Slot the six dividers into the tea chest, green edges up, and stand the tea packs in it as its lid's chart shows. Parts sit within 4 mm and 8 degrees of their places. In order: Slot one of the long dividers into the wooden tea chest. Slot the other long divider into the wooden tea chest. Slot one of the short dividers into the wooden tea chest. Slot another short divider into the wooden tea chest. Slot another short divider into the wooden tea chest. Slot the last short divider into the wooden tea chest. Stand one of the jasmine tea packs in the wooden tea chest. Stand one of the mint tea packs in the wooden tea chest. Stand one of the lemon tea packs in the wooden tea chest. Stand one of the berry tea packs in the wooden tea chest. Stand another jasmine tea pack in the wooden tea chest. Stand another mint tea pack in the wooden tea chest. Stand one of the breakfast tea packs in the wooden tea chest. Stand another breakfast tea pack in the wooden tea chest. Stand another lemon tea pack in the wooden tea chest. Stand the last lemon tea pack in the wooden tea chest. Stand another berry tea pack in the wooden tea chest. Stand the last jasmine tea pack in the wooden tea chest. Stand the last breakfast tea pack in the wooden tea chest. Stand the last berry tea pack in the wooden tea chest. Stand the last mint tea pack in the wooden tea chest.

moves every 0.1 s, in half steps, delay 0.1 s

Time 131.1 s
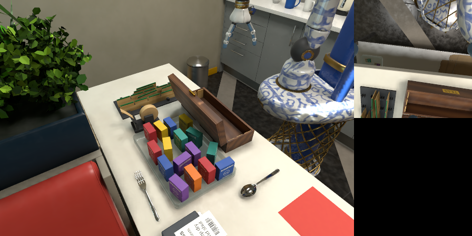C541 R563604507500600500514500401142t500418647i571541647m429541647e636521478

hold
R500494500
R500482500e500484500
R500468500e500466500
R500454500e500456500
R500448500e502456500
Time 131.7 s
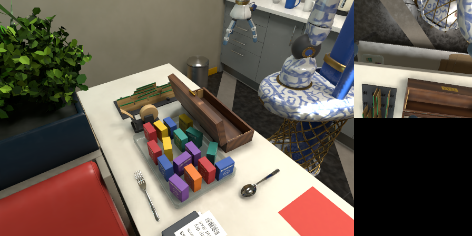C541 R563599507500600500514500401142t500418647i571541647m429541647e637518478

R500450500e502456500
R500456500e500456500
R500456500e500456500
R500458500e498456500
R500460500e498456500
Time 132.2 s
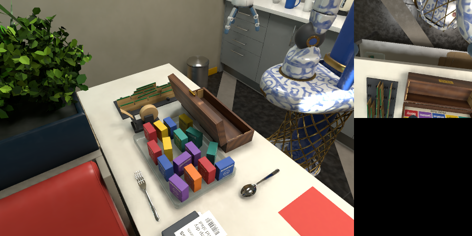C541 R563586507500600500514500401142t500418647i571541647m429541647e637506478

R500470500e496456500
R500484500e498474500
hold
hold
hold
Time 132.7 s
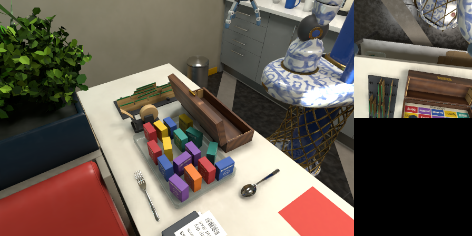C541 R563581507500600500514500401142t500418647i571541647m429541647e636498478

hold
hold
B503498507
B510493520
B518487536
B524483551
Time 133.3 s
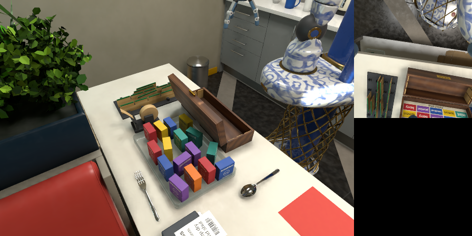C541 R560581505500600500518500402142t500418647i571541647m429541647e635498479

B529480562
B533478568
B534477570
B532478567
B528480559
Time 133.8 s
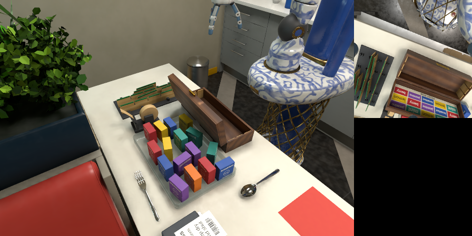C541 R537581492500600500540500408142t500418647i571541647m429541647e618498483

B523484547
B516489531
B507495515
hold
hold
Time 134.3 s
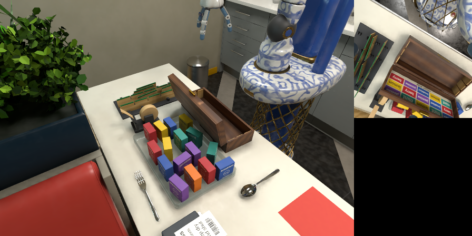C541 R527581483500600501551500414142t500418647i571541647m429541647e606498485

hold
hold
hold
R488502496500510500500t500502500i498499500m502499500
R472508492500524500500t500508500i493496500m507496500
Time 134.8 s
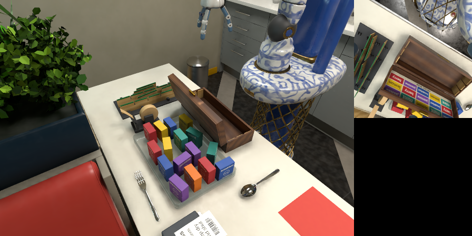C541 R528581483500600500550500414142t500418647i571541647m429541647e606498485

R454514485500540500500t500512500i490494500m510494500
R440516482500552500500t500511500i491495500m509495500
R428518478500560500500t500508500i491495500m509495500
R424520476499566502500t500506500i491495500m509495500
R423522475499568502500t500505500i491495500m509495500
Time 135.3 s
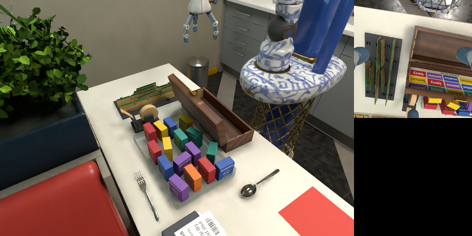C541 R513585479501600501509500400117t500433647i557533647m443533647e592499482

R423522475499568502500t500505500i491495500m509495500
R421522474501568503500t500507500i491495500m509495500
R421522474501568503500t500508500i491494500m509494500
R423520475499568502500t500508500i491494500m509494500
R422520477499568502500t500508500i490494500m510494500
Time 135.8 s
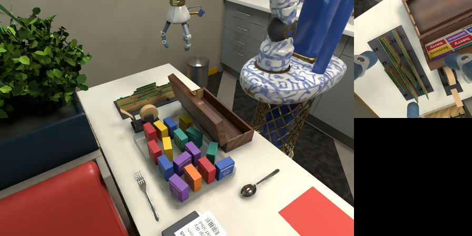C541 R492591472501600501448501414089t500443647i544525647m456525647e572504476

R422522477499568502500t500508500i490494500m510494500
R423522475499566502500t500508500i489494500m511494500
R426520477499564502500t500509500i489494500m511494500
R432518480501558503500t500512499i495497499m505497499
R448514484501546503500t500512499i496498499m504498499
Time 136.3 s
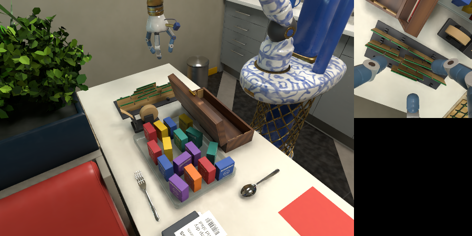C541 R472597466502600500409501459058t500456647i529517647m471516647e552515470

R465508489500532504500t500509500
R483502493498516504500t500504499i490495498m510495498
R494500499499504502500t500501500i499499500m501499500
Rt500502500i499500500m501500500
Rt500510498i492495497m508495497
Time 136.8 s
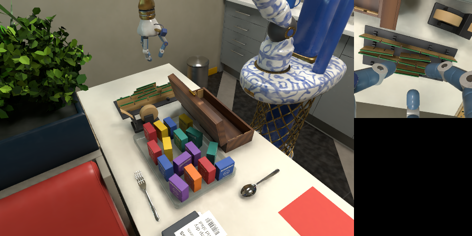C541 R465598464500600500402500478042t500467646i523513646m477513646e546521467

R502500501500502500500t500501501i499499501m501499501
R501510503500510500500t500504501i495497501m505497501
R497524505499522502500t500507501i499500502m501500502
R495544509498538504500t500511500i497498501m503498501
R496558512498552504500t500506500i496498500m504498500
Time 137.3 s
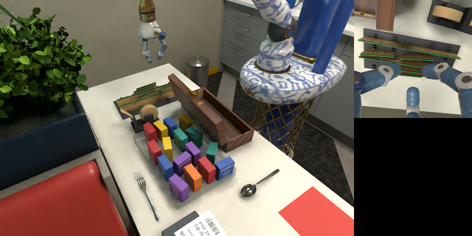C541 R465602465499600500401499489029t500476647i519511647m481511647e545522467

R495568513496562503500i498499499m502499499
R494572515496566503500t500505498i492496497m508496497
R493574517495568504500t500502500i499499500m501499500
R493574517495568504500t500503499i497498499m503498499
R494574515494566503500t500505498i494496497m506496497
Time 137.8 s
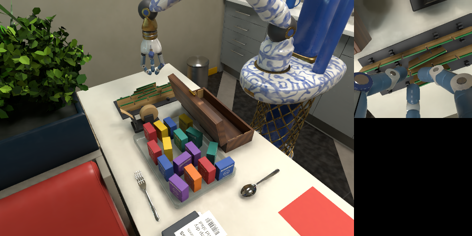C541 R464621468496600498411498546017t500483646i514508646m486508646e542526464

R494574515494566503500t500499501i502501501m498501501
R494570515495564502500t500498501
R495564513495556502500
R495552509496538503500
R497538505499520502500
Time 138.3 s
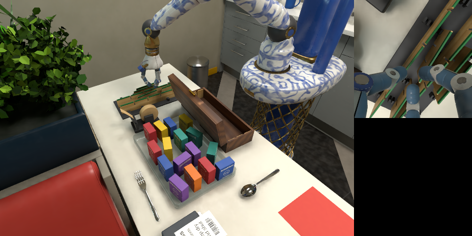C541 R462639472493600496449500586019t500482646i515509646m485509646e536534462

R500522500499508502500
hold
R502500501500500500500
hold
hold
R496512498506500497500t500499500
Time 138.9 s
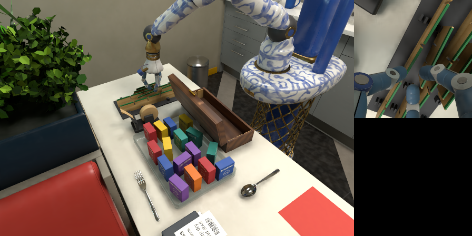C541 R462643472492600496455500589020t500482646i516509647m485509647e534536462

R493522496513500493500
R494526495513500493500
R496522498510500494500
R500518500
R498514499
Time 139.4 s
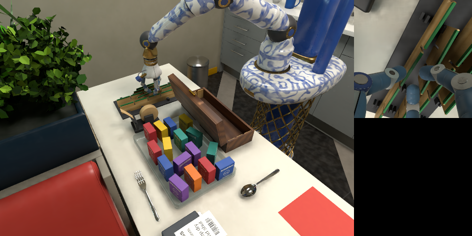C541 R461648472497600504455495589020t500481646i516509647m484509647e531543457

R500512500
R500512500
R500514500
R500512500
R500508500
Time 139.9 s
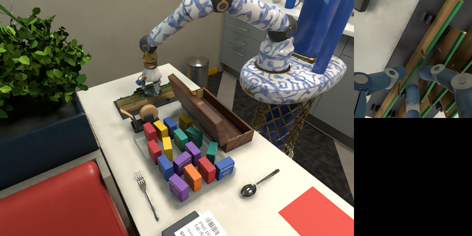C541 R461652472498600505454495589020t500481646i516509647m484509647e530545457

hold
hold
hold
Rt500504500i496498500m504498500
hold
Rt500505500i496497500m504497500
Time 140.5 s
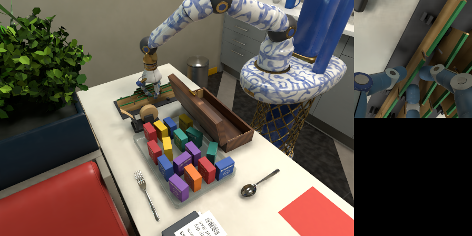C541 R461653472498600505454495589017t500483646i514508647m486508647e530546457

Rt500505500i496497500m504497500
Rt500504500i496497500m504497500
Rt500505500i495498500m505498500
Rt500499500i495497500m505497500
Rt500499500i495497500m505497500
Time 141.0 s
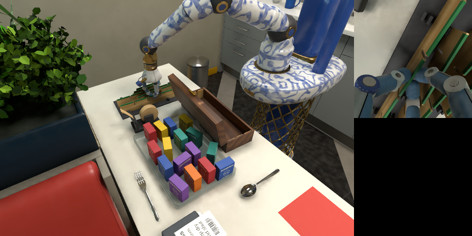C541 R461653472498600505454495589005t500489647i509506647m491506647e530546457

Rt500505497i494496496m506496496
Rt500515493i485491489m515491489
Rt500522488i477487481m523487481
Rt500522487i476486479m524486479
R500490500
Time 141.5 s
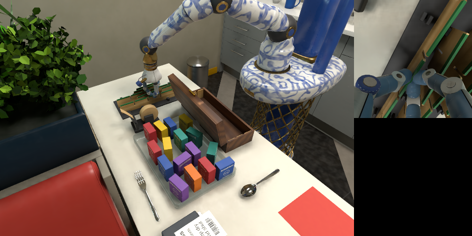C541 R461653472498600505454495589000t500491646i505504646m495504646e530546457

R500472500
R502450501500496500500
R503428499500488500500
R502410496501478498500
R502398496499472497500e529456506
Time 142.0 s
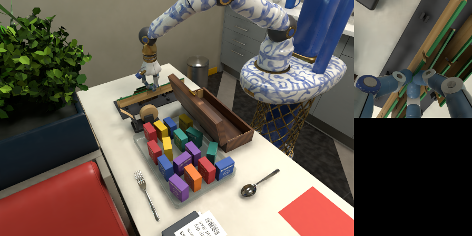C541 R461641472497600505449495586000t500491646i505504646m495504646e533540458

R501390498499468497500
R501386498499466497500
R510388494499464497500
R524394483502460496500
R545410470502458496500
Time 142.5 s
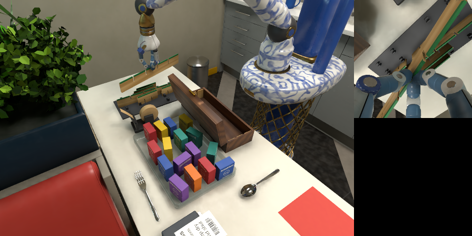C541 R463612471497600503425496567000t500491646i505504646m495504646e541528461

R570436458499458497500
R588462449499460497500
R596484442499462497500
R598496438500464496500
R599500441500466496500
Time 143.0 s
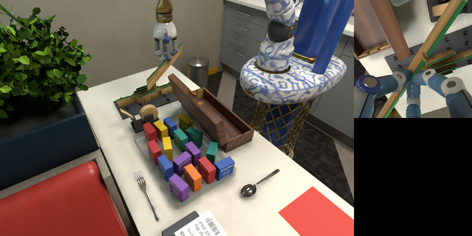C541 R483600458497600502407497535000t500491646i505504646m495504646e560513461

R600500442499466497500
R600500442499466497500
R599502441499466497500
R599506441500466496500
R592522445499462497500
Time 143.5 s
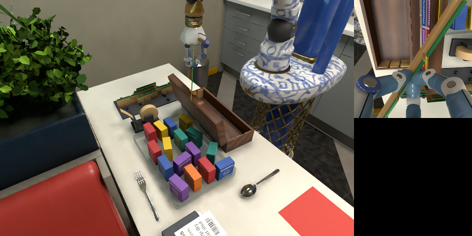C541 R509600443498600501400498505000t500491646i505504646m495504646e578503465

R582548451499458497500
R562574463499458497500
R536596478499460497500
R516604490499462497500i477486481
R504604497498466499500
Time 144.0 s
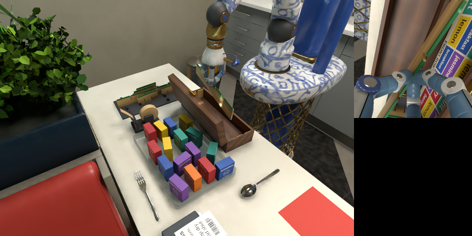C541 R525618433499600501405499468000t500491646i505504646m495504646e582503464

R500588500497476501500
R499564502499486502500
R499536502
R500514500
R500502500498500499500
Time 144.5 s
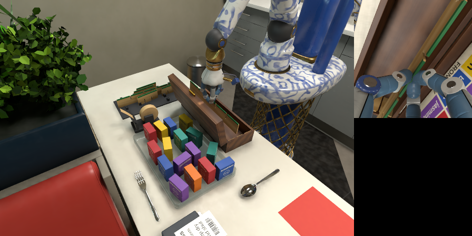C541 R525636433499600500411499454000t500491646i505504646m495504646e571509455

hold
R499500502
hold
R500502500
R498506499499500497500
R497508501498500495500
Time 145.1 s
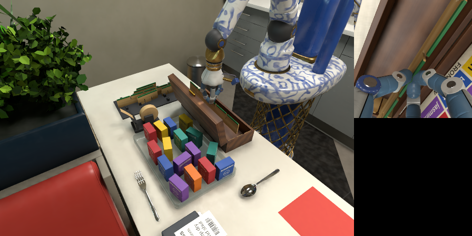C541 R525636433499600500411499454000t500491646i505504646m495504646e570509455

R497510501499500493500
R499510502
R500510500
R500510500
R500510500
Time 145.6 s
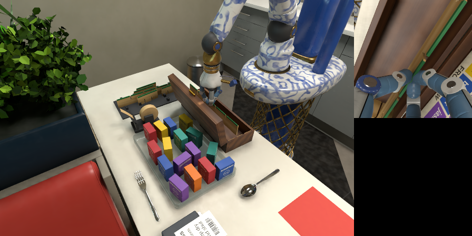C541 R525639433503600499411503454000t500491646i505504646m495504646e567511455

R498508504
R497504505
R497502505
Rm523486481
hold
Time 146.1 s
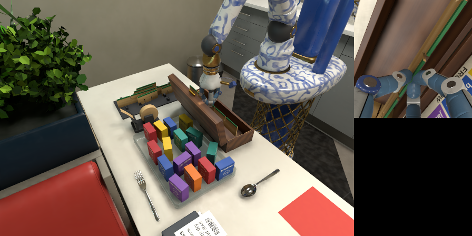C541 R524640433503600499411503454000t500491646i505504646m495504645e566512454

R500500500
R501502498
R501504498502498501500
R501506498
R501510498502500501500
R500512500
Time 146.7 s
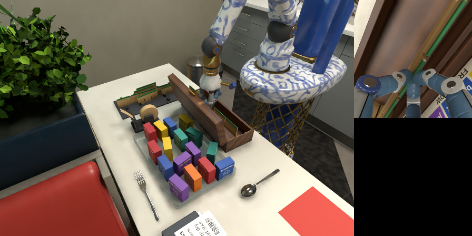C541 R524641433503600500412503453000t500491646i505504646m495504646e565512453

R500510500502500501500
R500510500
R500510500
R500512500
R502512501
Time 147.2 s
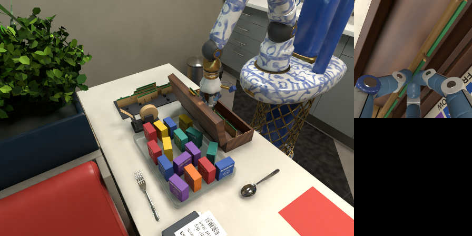C541 R524644433502600501412503453000t500491646i505504646m495504646e564514451

R502510501
R500510500
R500510500
R500510500
R500510500
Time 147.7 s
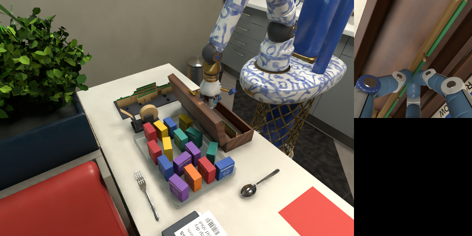C541 R525648433502600501412503453000t500491646i505504646m495504646e562515450

R500512500
R500512500
R500510500
R500510500
R500512500
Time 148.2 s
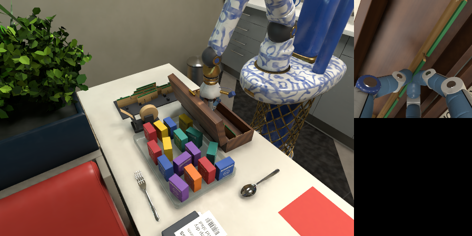C541 R525651433502600501412503453000t500491646i505504646m495504646e560517449

R500512500
R500510500
R500506500
hold
R499502502
